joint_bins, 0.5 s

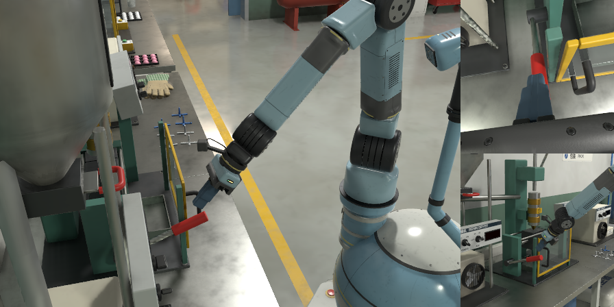R joints -96 12 -33 124 -37 11 -125, 451 540 1031, 45 45 -77, 71 -70 0, 0. Camera -134 1352 1779, 44 -73 -52, -86 -51 -1

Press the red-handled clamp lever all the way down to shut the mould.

111 81 135 132 113 178 138 131
